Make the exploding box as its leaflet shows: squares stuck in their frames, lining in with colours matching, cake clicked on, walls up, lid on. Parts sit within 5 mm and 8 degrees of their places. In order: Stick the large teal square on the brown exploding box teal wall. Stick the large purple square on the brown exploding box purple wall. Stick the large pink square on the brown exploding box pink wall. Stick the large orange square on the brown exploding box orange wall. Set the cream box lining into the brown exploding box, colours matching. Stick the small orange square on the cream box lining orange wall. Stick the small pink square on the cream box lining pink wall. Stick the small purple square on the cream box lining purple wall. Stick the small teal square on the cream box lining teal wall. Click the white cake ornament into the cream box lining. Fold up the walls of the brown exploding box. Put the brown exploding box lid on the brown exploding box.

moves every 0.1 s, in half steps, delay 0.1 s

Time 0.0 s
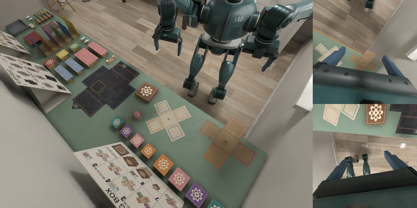C560 R502645408500600500409500541110e496606481 L589639370501600500591500459110e649601411

hold
B503499498
B512497492
B525495484
B537492475
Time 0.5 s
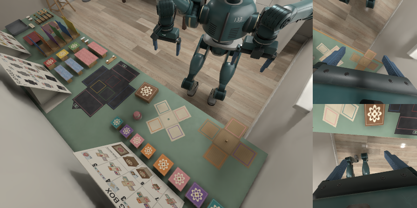C560 R499645408500600500409500542110e495606481 L585638368500600500591500458110e647601409

B547490469
B554488464
B560486460
B563485457
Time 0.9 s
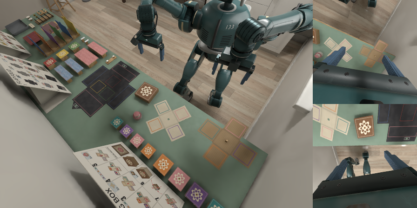C560 R477645401500600500414500551110e482606475 L559639353500600500586500449110e627601390

B563485458
B559485460
B555486462
B548489467
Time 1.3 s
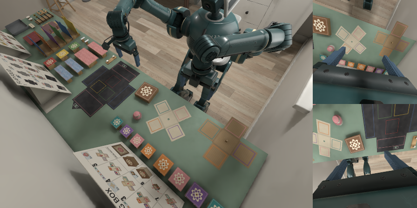C560 R449645396500600500421500561110e462606469 L524639338501600500579500439110e596601367

B539491473
B528494481
B517496489
hold
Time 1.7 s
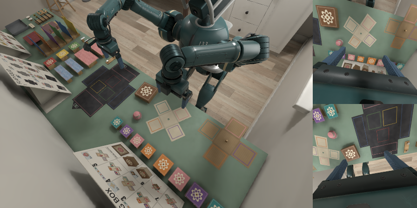C560 R431645395501600500425501567110e449606467 L502639332501600500574499433110e573601353

hold
hold
hold
hold
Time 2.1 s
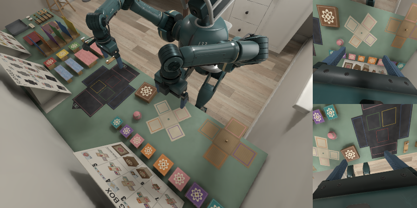C560 R432645396500600500426500567110e448606467 L502639332501600500574500433110e572601353

hold
hold
R500498500 L500498500
R500490500e500490500 L500490500e500490500
R500476500e500476500 L500476500e500476500
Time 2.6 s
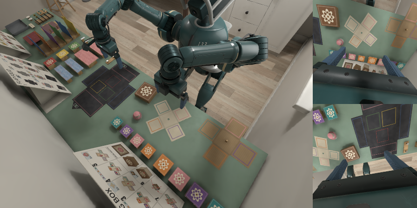C560 R431645395500600500426500567110e448606467 L502638332501600500574500433110e572601353

R500462500e500462500 L500462500e500462500
R500452500e501456498 L500452500e497456501
R500446500e503454499 L500446500e497456503
R500452500e503458499 L500452500e497458501
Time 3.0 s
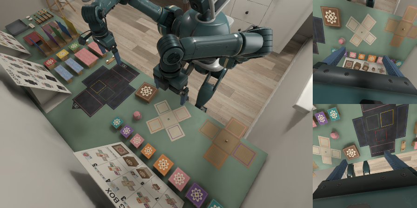C560 R431636395500600500426500567110e448599466 L502629332501600500574500433110e572594353

R500458500e500458500 L500458500e500458500
R500462500e500460500 L500462500e501458498
R500460500e500460500 L500462500e501458498
R500458500e500458500 L500458500e500458500
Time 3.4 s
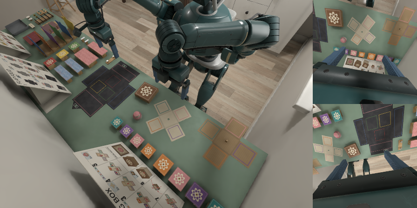C560 R431626395500600500426500567110e449590466 L502620332501600500574500433110e571585353

R500456500e500458500 L500456500e500458500
R500458500e500458500 L500458500e500458500
R500460500e500460500 L500460500e500460500
R500462500e500460500 L500462500e500460500
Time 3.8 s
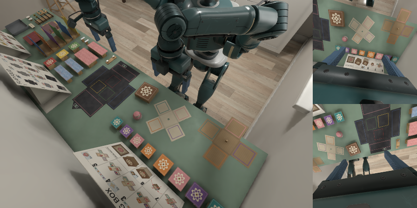C560 R431617395500600500426500567110e449581466 L502611332501600500574500433110e571576353

R500468500e497462501 L500466500e503460499
R500478500e497468503 L500478500e503466497
hold
hold
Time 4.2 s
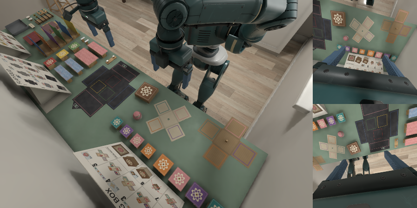C560 R431611395500600500426500567110e448573467 L502605332501600500574500433110e572567353

hold
hold
hold
L505508491499496502500
L511520480500490506494
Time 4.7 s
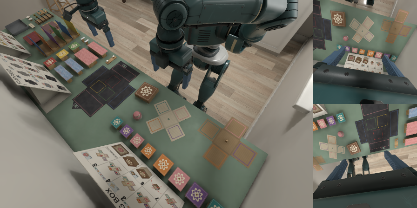C560 R431611395500600500426500567110e448573467 L502605332501600500574500433110e572567353

L517534466499484510500e540518469
L524546453500478513490e551528460
L529558442499472515500e559538454
L534564435499470516494e567544455
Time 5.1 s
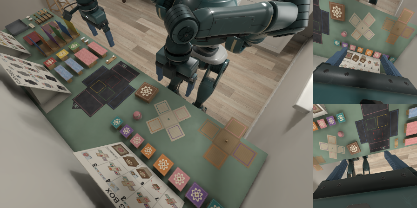C560 R431611395500600500426500567110e448573467 L506612325494600500581505442098e579571347

L537566432498468518500
L537566432498468518495
L537568430498466518500e565552468
L538568428500466521494e563564468
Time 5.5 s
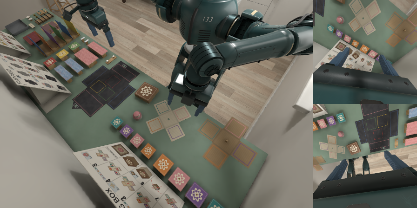C560 R431611395500600500426500567110e448572467 L513626311482598496591515462087e593580339

L538568428500468521500e558558477
L537568430498468518495e554554484
L537568432498468518500e549558484
L537566430498468518494e545556489
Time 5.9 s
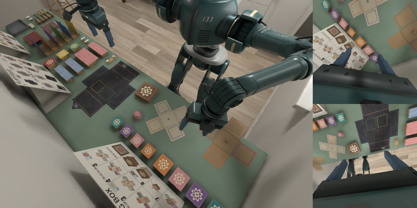C560 R431611395500600500426500567110e448572467 L521641296469595489595529485076e606592333

L540566429498466518500
L540566429498466518494
R500500500 L540568429498468518500e530550497
L539566431498468518495
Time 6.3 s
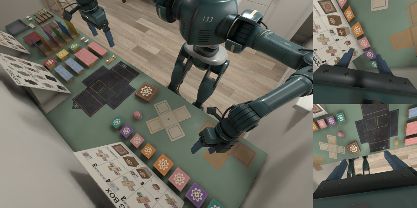C560 R431611395500600500426500567110e448572467 L529655281460589479590542509064e615603332

L540568429498466518500
L540566429498466518494
L540568427498466518500
L540566429498468520488
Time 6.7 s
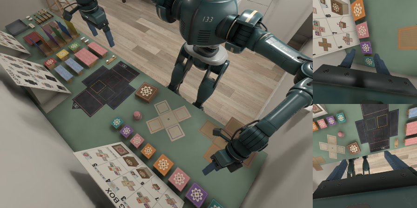C560 R431611395500600500426500567110e448573467 L538670265455583468579554529053e619612331

L540568429498468520500
L537566430498468518500
L522560440497470516500
L509556452498474514500
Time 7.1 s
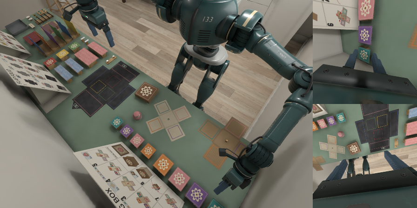C560 R431611395500600500426500567110e448573467 L546684250453576456561564546041e617620330

L498542468498480512500
L494528481499488508500
L494512492
hold
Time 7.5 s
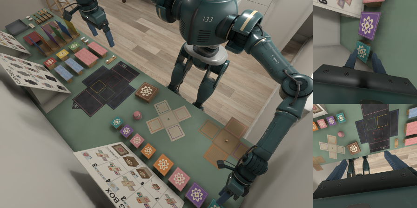C560 R431611395500600500426500567110e448573467 L547694242453572449548569554041e612625328

hold
hold
hold
L489512494500498500500
L479522487
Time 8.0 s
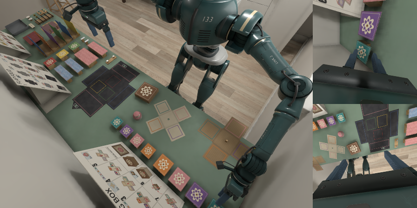C560 R431611395500600500426500567110e448573467 L546695242453572448548569554041e611626328

L476526484
L484524484
L491516489
L496506494498500499488
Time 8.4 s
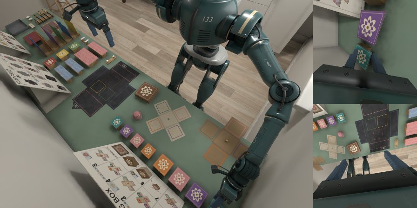C560 R431611395500600500426500567110e448573467 L542700239454572448547569554041e604631326

L500500500
L501496503500500500476
L501494503
L500494500
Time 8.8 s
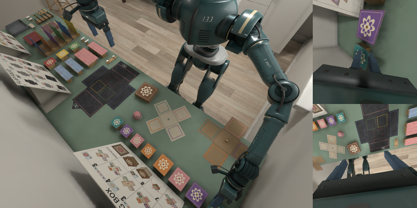C560 R431611396500600500426500567110e448573466 L543700239454572448548569554017e603631326

hold
hold
L500500500500500500485
L502498501
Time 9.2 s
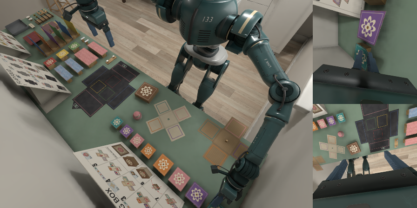C560 R431611395500600500426500567110e448573467 L542699239454572448548569554011e604630326

hold
hold
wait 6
L504496501
hold
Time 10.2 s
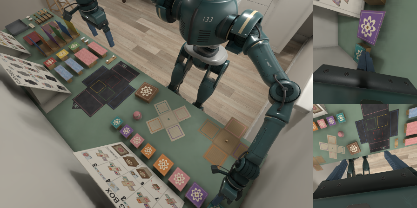C560 R431611395500600500426500567110e448573467 L542699239454572448548569554000e604630326

hold
hold
L504494501506500506500
L506494500512500514500
L506492500515498518500
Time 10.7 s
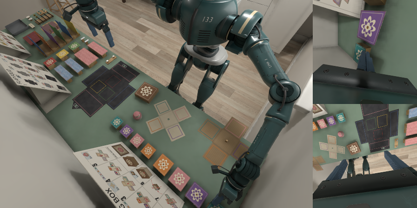C560 R431611395500600500426500567110e448573467 L542699239453572450546569555000e604631327

L506490500515498519500
L506484500512500514500
L506476500508500509500
L506464502501498503500
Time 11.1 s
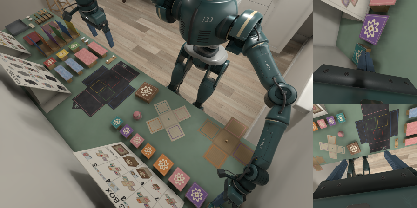C560 R431611395500600500426500567110e448573467 L543699239443571458538568563000e604636327

L507448504494498498500
L510434509487500489500
Re499500502 L507448517486500485500e539440504
L514452536492500487500
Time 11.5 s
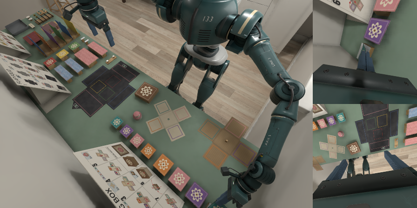C560 R431611396500600500426500567110e448573467 L544690240445571455539569561000e608630327

L522458562499500491500
L518476586502502494500
L508498599504502495500e572494532
L502510606504502495500
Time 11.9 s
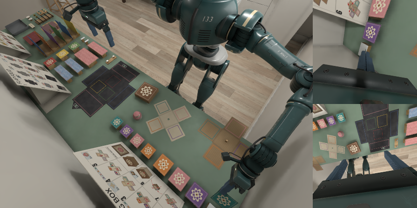C560 R431611396500600500426500567110e448572467 L548681252451573453544568559000e622619332

L502510606502502494500
L501508608502502494500
L502510606502500494500
L502510604502500492500
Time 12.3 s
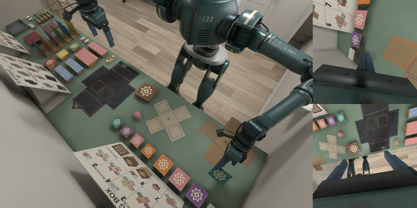C560 R431611395500600500426500567110e448573467 L548683275453575454548565559000e635621339

L503512606502502492500
L503510606502502494500
L502510606502500494500
L502510606502500492500
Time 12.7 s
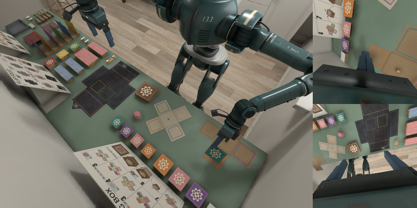C560 R431611395500600500426500567110e448573467 L549685297456578455551563559000e642624345

L503512602502502492500
L503516594
L503522577501500496500
L502526547503500497500
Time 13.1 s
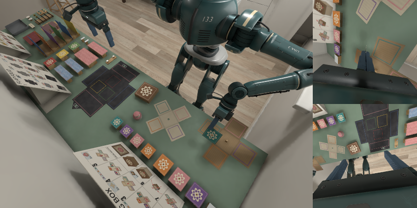C560 R431611395500600500426500567110e448573467 L549687319459580456554560559000e645625347

L500524521
L499516508
hold
hold
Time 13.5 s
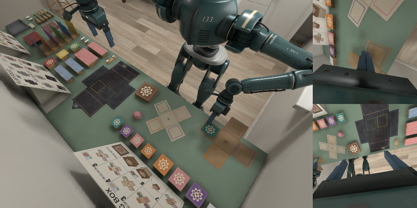C560 R431611395500600500426500567110e448573467 L549692326460581457554559560000e643625345

hold
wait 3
L499502497
hold
hold
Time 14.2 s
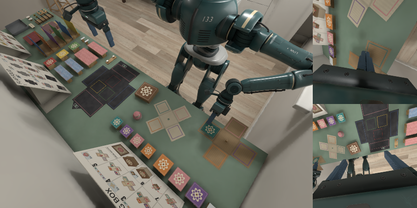C560 R431611395500600500426500567110e448573467 L549692326460581457554559560000e643625345

hold
L499510502
L497520503498502499500
L497520501
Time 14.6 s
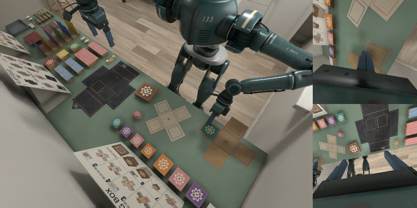C560 R431611395500600500426500567110e448573467 L549693326460581457554559560000e642625345

L500514500500500500500
hold
L501504503
L506506508503500497500
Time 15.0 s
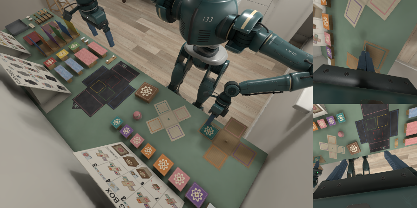C560 R431611395500600500426500567110e448573467 L549696326460581457555559559000e641625344

L511512512506500494500
L515518513509500490500
L515526513512500489500
L511530512514500488500
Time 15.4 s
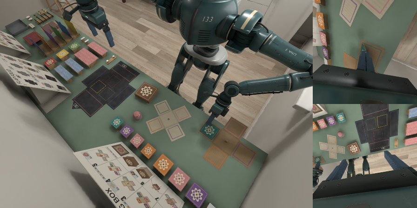C560 R431611395500600500426500567110e448573467 L551698328464584460557554562000e641625344

L506530508514500488500
L503524505512500489500
L501518503507500492500
L500512500
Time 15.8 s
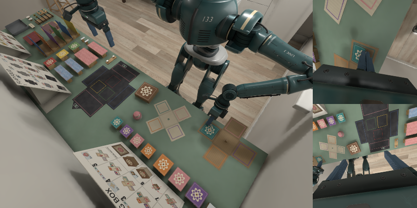C560 R431611395500600500426500567110e448573467 L553704330471590469561543566000e637625341

L501506498503500499513
L497502495508500494500
L494500492513500487515
L493496496515500486500
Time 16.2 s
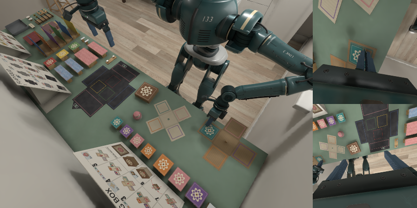C560 R431611395500600500426500567110e448573467 L553706330474592472563538568009e635625339

L497498501517500487504
L499502502517500487500
L500504500516500484504
L500504500516500484500
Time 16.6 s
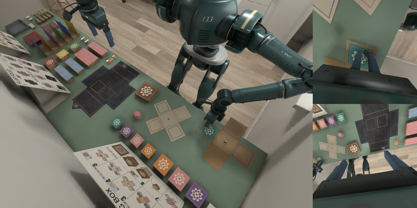C560 R431611395500600500426500567110e448573467 L552706329484597483566523571019e630624336

L502504501515500486504
L503506503515498486500
L503508503516500484500
L504510506516500484500
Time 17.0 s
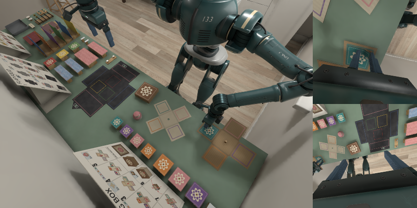C560 R431611395500600500426500567110e448573467 L552707329495600495567507573027e624623333

L506510506515500486508
L506508506
L508506507503500497500
hold
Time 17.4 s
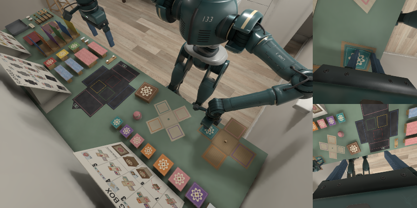C560 R431611395500600500426500567110e448572467 L553708330504600504568494573035e619623330

hold
L504500501
L504494499
L500492481494500504500
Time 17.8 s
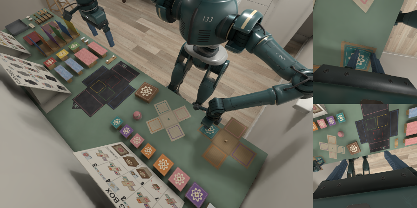C560 R431611395500600500426500567110e448573467 L554708331505600504568494573035e620623331

L498494466491500510500
L498500474493500508500
L499508489
L501514498
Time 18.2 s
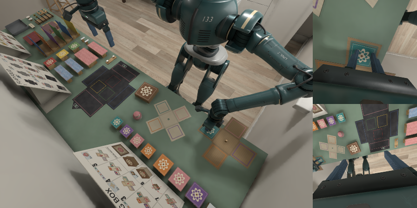C560 R431611395500600500426500567110e448573467 L554707326500600500568500573035e622623332

L500512500
L500502500
L500496500
L503492499
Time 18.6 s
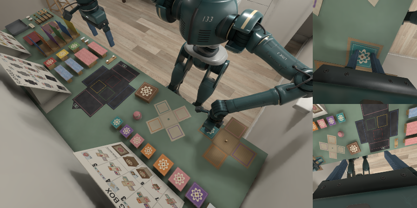C560 R431611396500600500426500567110e448572467 L554708326500600500568500573035e622623332

L506490494
L518494483
L528500473
L521504481
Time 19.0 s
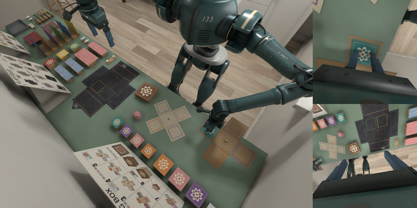C560 R431611395500600500426500567110e448573467 L555707324500600500568500573035e624623333

L508508494
L500512500
L500512500
L500508500
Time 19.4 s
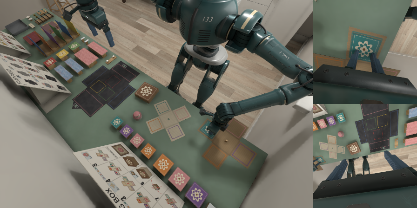C560 R431611395500600500426500567110e448573467 L558708322500600500568500573035e626624334

hold
hold
L499496496497500503507
L495482488492500506500
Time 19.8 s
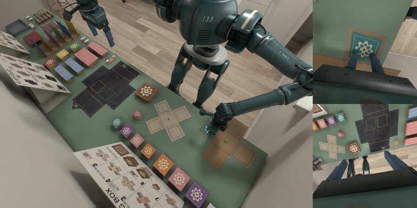C560 R431611396500600500426500567110e448572467 L558708322500600500568500573035e626624333

L485456470486498512500
L474440450480498517500
L465448426479500520500
L457464404476500522500e490486497
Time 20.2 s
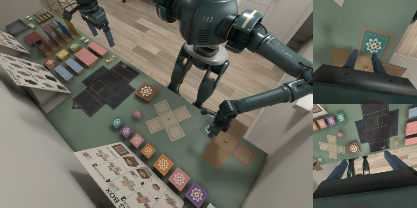C560 R431611396500600500426500567110e448573467 L554699314490599488567515573042e629623335

L452476394476500522500
L451480392474500521500
L451482392474500521500
L450482394476500522500
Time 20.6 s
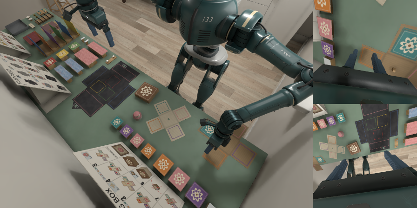C560 R431611395500600500426500567110e448573467 L544694291475592471562538568042e626621333

L450482394476500522500
L452486394476498522500
L455498406476498522500
L459512419477500520500e454514485
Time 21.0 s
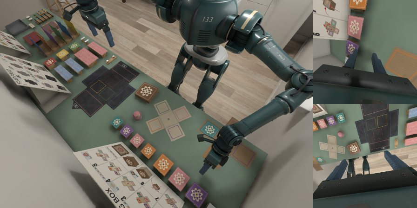C560 R431611395500600500426500567110e448573466 L534691269462581456554558561042e617622330

L469520446482500515500
L480520470489500509500
L493514489
hold
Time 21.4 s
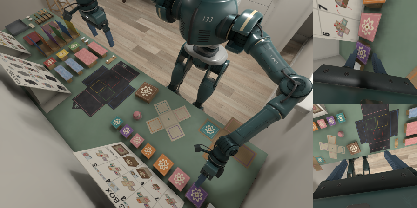C560 R431611395500600500426500567110e448572467 L528694258454572448548569554042e610625327

hold
hold
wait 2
L492510491
L487522483499500502500
